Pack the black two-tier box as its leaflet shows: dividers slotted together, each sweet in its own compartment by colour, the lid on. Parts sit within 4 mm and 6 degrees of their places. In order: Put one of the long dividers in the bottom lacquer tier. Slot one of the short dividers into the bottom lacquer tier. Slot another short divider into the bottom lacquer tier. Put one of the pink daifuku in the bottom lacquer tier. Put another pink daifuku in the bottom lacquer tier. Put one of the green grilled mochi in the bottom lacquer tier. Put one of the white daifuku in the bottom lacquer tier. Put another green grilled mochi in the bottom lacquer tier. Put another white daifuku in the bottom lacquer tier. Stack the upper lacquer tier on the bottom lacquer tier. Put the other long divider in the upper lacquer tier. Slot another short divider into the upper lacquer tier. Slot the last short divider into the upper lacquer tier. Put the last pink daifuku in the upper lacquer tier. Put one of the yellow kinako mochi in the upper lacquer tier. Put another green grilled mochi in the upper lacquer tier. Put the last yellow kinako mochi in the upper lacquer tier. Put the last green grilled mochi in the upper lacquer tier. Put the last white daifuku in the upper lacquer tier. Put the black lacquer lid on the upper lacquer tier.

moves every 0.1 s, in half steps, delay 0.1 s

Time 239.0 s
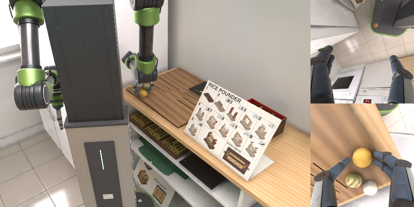C535 R478739635500600501401500489051t500465646i512534647m488534647e487664553 L380719546497597525513525404126t500575645i512426647m488426647e390640466

Rt500505500i500495500m500495500
Rt500505500i500495500m500495500
Rt500505500i500495500m500495500
Rt500506500i500495500m500495500
Rt500501500i500495500m500499500
Rt500503499i500498499m500498499
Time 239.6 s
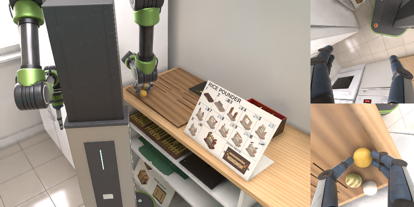C535 R478739635500600501401500488037t500472646i512527647m488527647e487664553 L380720546497597525513525404126t500575645i512426647m488426647e390640466

Rt500506498i500496499m500495499
Rt500508498m500494499
Rt500506498m500495499
Ri500495499
Rm500495499
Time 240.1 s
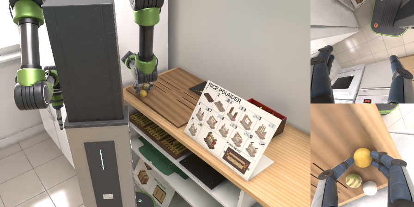C535 R478739635500600501401500488035t500474645i512526647m488526647e487664553 L380720546497597525513525404126t500575645i512426647m488426647e390640466

Rt500505499
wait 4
R501500499
hold
hold
R501490499
